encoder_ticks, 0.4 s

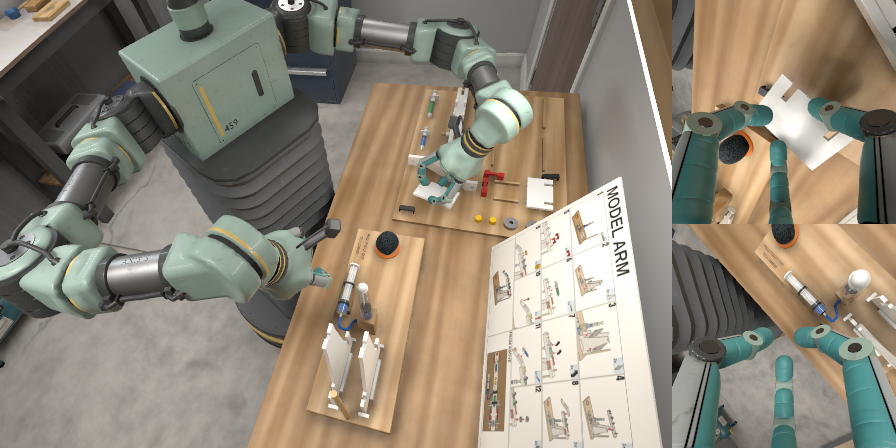R joints 104 42 -91 87 -89 109 -119, 491 -167 238, -22 41 -89, 61 -65 -45, 24, tips 0 -20 147, 17 9 147, -17 10 147. L joints 78 38 -74 83 -121 131 80, 473 200 92, -40 -22 -89, 12 95 -29, 40, tips 0 33 146, 18 -10 143, -24 -21 146. Torso joints 360. Base. Camera 807 -303 799, -49 33 -81, 69 71 -13
3228,2528,1013,3039,1036,3284,692,24,0,-20,147,17,9,147,-17,10,147,2934,2484,1202,2997,666,3534,2964,40,0,33,146,18,-10,143,-24,-21,146,360,0,0,2048

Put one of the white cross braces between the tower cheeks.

3062,2607,1168,3251,1191,3085,580,24,0,-20,147,18,10,147,-17,10,147,2955,2434,1170,2998,761,3555,2708,26,0,24,143,17,-10,142,-16,-9,142,360,0,0,2048
